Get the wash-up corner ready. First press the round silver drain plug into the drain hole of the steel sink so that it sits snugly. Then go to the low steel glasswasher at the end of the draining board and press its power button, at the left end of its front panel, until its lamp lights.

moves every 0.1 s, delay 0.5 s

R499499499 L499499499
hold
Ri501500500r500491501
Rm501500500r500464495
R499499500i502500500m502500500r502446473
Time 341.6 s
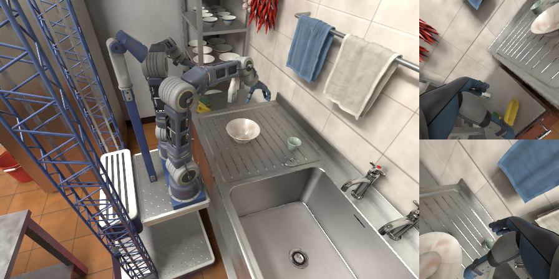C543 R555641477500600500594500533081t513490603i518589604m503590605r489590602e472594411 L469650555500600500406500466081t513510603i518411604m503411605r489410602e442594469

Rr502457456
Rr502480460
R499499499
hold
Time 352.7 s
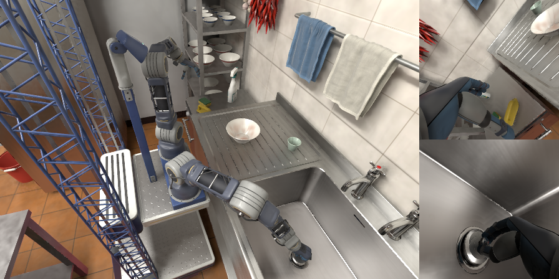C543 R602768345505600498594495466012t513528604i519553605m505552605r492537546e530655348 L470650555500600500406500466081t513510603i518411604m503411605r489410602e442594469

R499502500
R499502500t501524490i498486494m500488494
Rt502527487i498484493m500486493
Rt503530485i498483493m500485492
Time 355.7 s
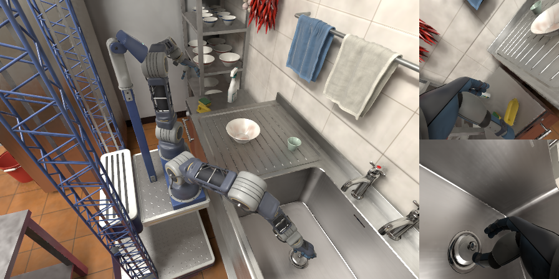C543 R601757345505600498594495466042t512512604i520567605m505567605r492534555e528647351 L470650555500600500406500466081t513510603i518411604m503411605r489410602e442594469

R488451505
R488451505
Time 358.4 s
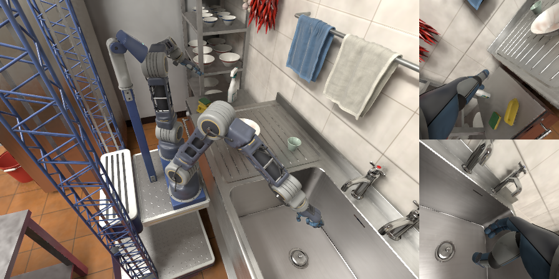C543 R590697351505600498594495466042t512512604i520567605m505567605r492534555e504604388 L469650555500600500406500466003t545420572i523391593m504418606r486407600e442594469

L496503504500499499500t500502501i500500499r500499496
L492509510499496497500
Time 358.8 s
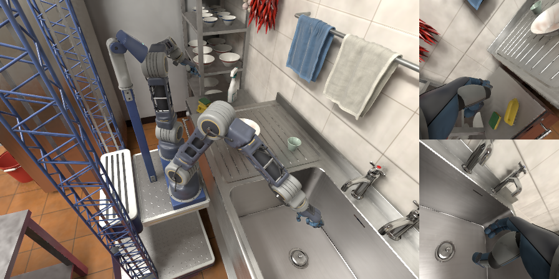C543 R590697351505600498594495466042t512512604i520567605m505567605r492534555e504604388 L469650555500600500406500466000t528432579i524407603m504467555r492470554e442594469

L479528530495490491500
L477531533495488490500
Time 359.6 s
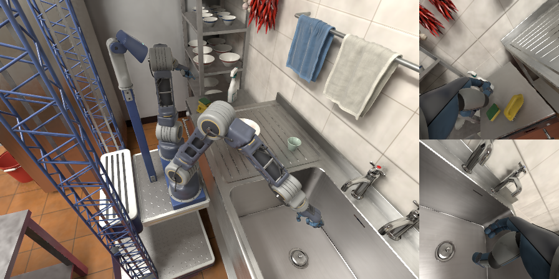C543 R590697351505600498594495466042t512512604i520567605m505567605r492534555e504604388 L460665572517598492415510447000t527434580i524411604m504466554r492469549e445596488

L478536531495488490500
L478536530495487491500
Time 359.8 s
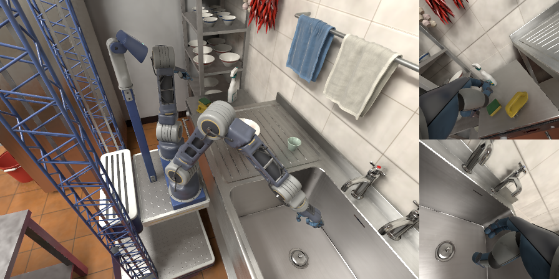C543 R590697351505600498594495466042t512512604i520567605m505567605r492534555e504604388 L456672579524596489421512440000t527435580i524411604m504466554r492469549e446598498

L479536530494487491500
L480537529494487490500
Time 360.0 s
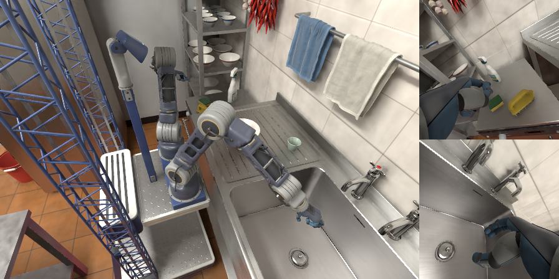C543 R590697351505600498594495466042t512512604i520567605m505567605r492534555e504604388 L451679587532594487429515432000t527435580i524411604m504466554r492469549e445602509

L480538528495487490500
L481539527495488490500
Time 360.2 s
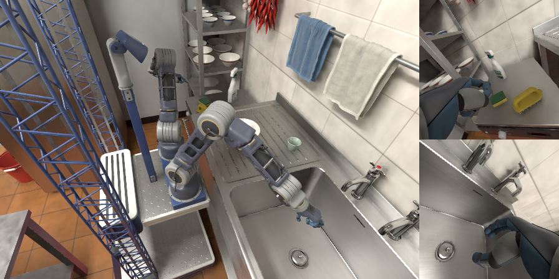C543 R590697351505600498594495466042t512512604i520567605m505567605r492534555e504604388 L447687594540591486436517425000t527435580i524411604m504466554r492469549e443608519

L482540526495488491500
L482541525495487491500
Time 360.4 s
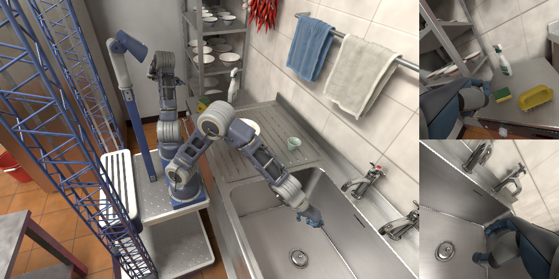C543 R590697351505600498594495466042t512512604i520567605m505567605r492534555e504604388 L443695601547587487445517418000t527435580i524411604m504466554r492469549e440614528

L483542523495487490500
L484543522495487490500
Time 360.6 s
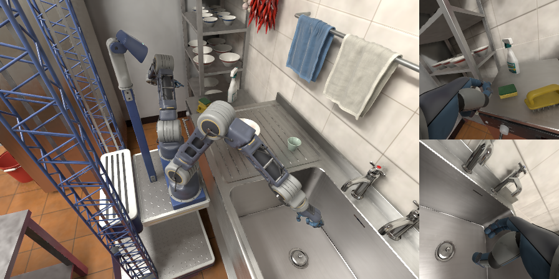C543 R590697351505600498594495466042t512512604i520567605m505567605r492534555e504604388 L439703607555583487454517413000t527435580i524411604m504466554r492469549e436622535

L486540519495488491500
L488536515495490492500
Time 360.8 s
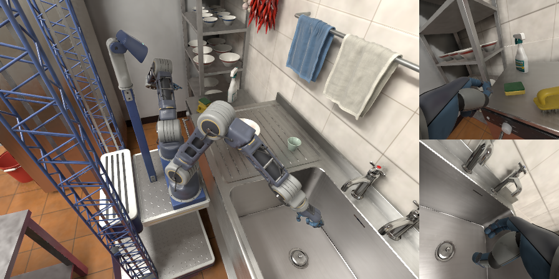C543 R590697351505600498594495466042t512512604i520567605m505567605r492534555e504604388 L436712613562578489464516408000t527435580i524411604m504466554r492469549e432630542

L491530512496492494500
L493522508498493496500
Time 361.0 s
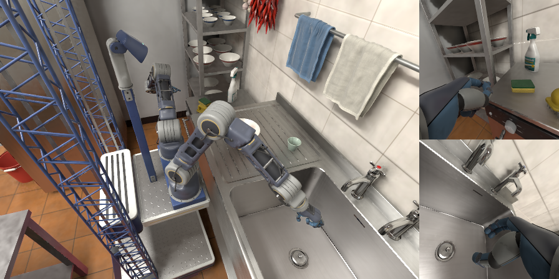C543 R590697351505600498594495466042t512512604i520567605m505567605r492534555e504604388 L433721619568573492474514405000t527435580i524411604m504466554r492469549e428639547

L496513505499496497500
hold
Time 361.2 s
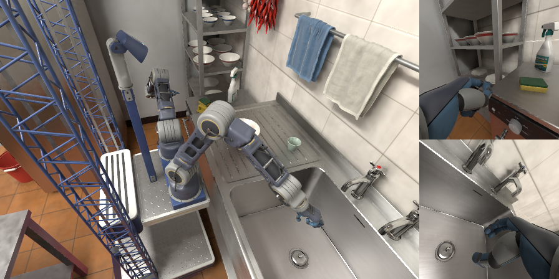C543 R590697351505600498594495466042t512512604i520567605m505567605r492534555e504604388 L430730624574567496484511402000t527435580i524411604m504466554r492469549e424648551

L499500500500499500500
hold
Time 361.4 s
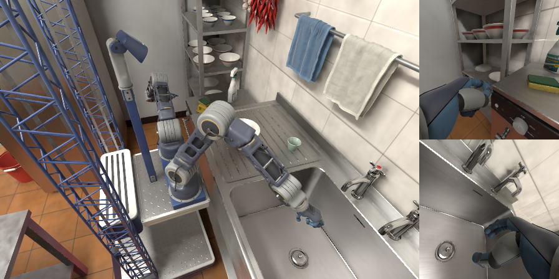C543 R590697351505600498594495466042t512512604i520567605m505567605r492534555e504604388 L428738627578563498491508401000t527435580i524411604m504466554r492469549e421656553

hold
hold
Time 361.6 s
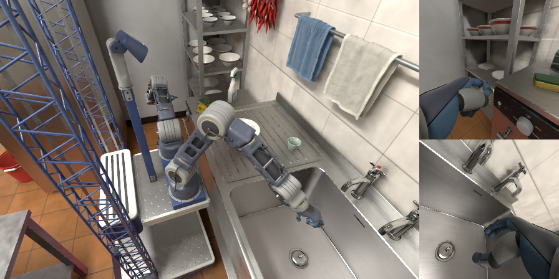C543 R590697351505600498594495466042t512512604i520567605m505567605r492534555e504604388 L427742629579561501495507400000t527435580i524411604m504466554r492469549e420662555

hold
L499499499
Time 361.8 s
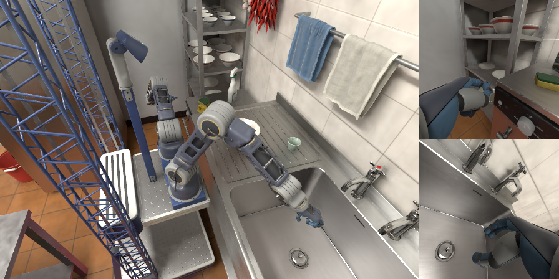C543 R590697351505600498594495466042t512512604i520567605m505567605r492534555e504604388 L427743630580560501496506400000t527435580i524411604m504466554r492469549e419663555

hold
L499498499
hold
L499499499
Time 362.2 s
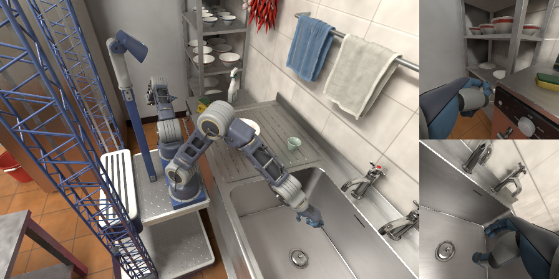C543 R590697351505600498594495466042t512512604i520567605m505567605r492534555e504604388 L427743630580561501497507400000t527435580i524411604m504466554r492469549e419663555

hold
L499501499
L501509500
L503518501
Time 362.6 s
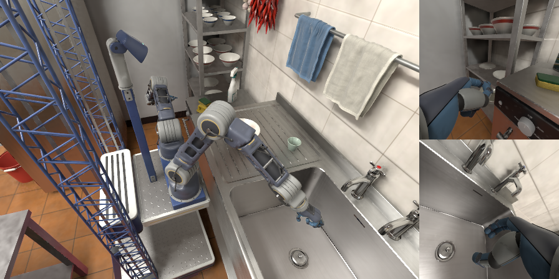C543 R590697351505600498594495466042t512512604i520567605m505567605r492534555e504604388 L426743630579561501497507400000t527435580i524411604m504466554r492469549e419663555

L505527502
L506532502
L507534502
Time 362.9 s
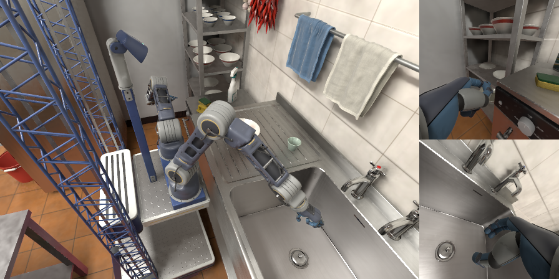C543 R590697351505600498594495466042t512512604i520567605m505567605r492534555e504604388 L426743629579561501497507400000t527435580i524411604m504466554r492469549e419663555

L507534502
L510532503
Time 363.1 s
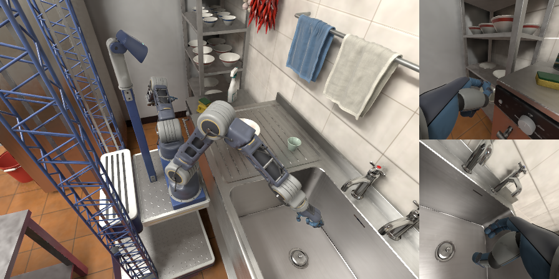C543 R590697351505600498594495466042t512512604i520567605m505567605r492534555e504604388 L427746630579561501497507400000t527435580i524411604m504466554r492469549e419664555

L512528504
L514519505
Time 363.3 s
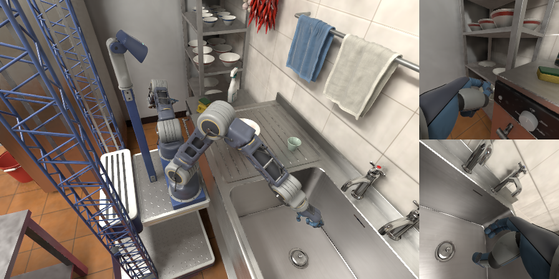C543 R590697351505600498594495466042t512512604i520567605m505567605r492534555e504604388 L428752630580561501496506400000t527435580i524411604m504466554r492469549e419669556

L514509504
L509502503
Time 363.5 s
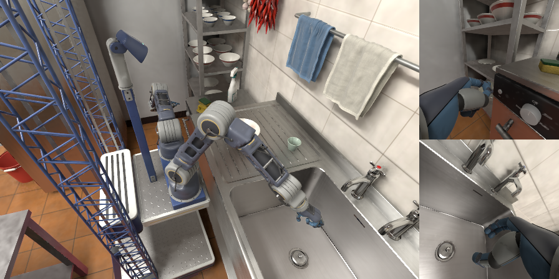C543 R590697351505600498594495466042t512512604i520567605m505567605r492534555e504604388 L430760631580561501497507400000t527435580i524411604m504466554r492469549e418675557

hold
L500499499
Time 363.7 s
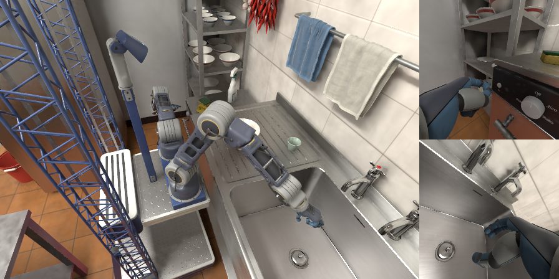C543 R590697351505600498594495466042t512512604i520567605m505567605r492534555e504604388 L432767631580561501496506400000t527435580i524411604m504466554r492469549e419681557

L500499499
hold
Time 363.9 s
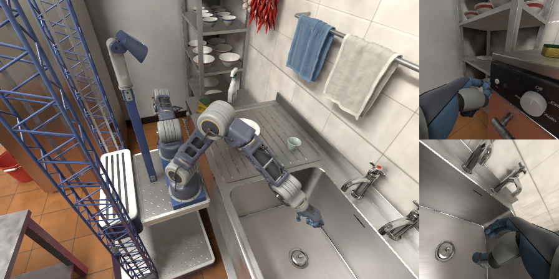C543 R590697351505600498594495466042t512512604i520567605m505567605r492534555e504604388 L436770632580561501496507400000t527435580i524411604m504466554r492469549e420686558

hold
hold
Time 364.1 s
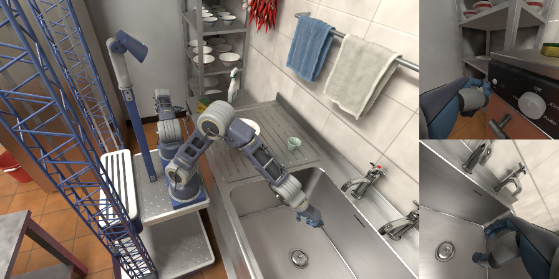C543 R590697351505600498594495466042t512512604i520567605m505567605r492534555e504604388 L437771633579561501497507400000t527435580i524411604m504466554r492469549e421686558

L502499501
L504500502e506501501
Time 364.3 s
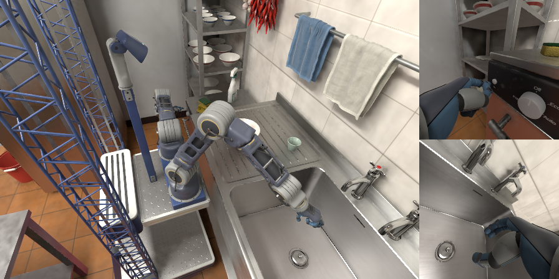C543 R590697351505600498594495466042t512512604i520567605m505567605r492534555e504604388 L437771633579561501497507400000t527435580i524411604m504466554r492469549e421686558

Re501500502 L506500502e507502502
L505500502
L505500502
L506499502
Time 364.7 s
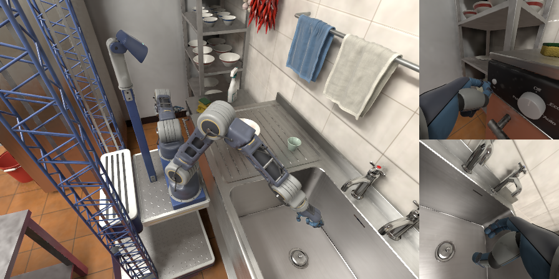C543 R590697351505600498594495466042t512512604i520567605m505567605r492534555e504604388 L437771633579561501497507400000t527435580i524411604m504466554r492469549e421686558

L507499501
L506499501
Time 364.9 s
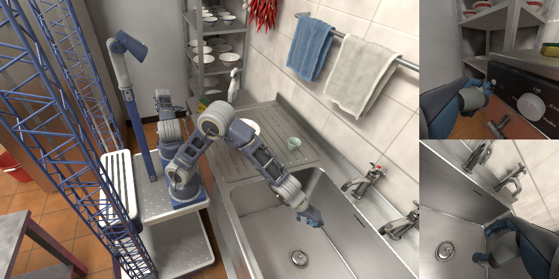C543 R590697351505600498594495466042t512512604i520567605m505567605r492534555e504604388 L438771633579561501497507400000t527435580i524411604m504466554r492469549e422687558

L506499501i501497498
L507499501i501497498
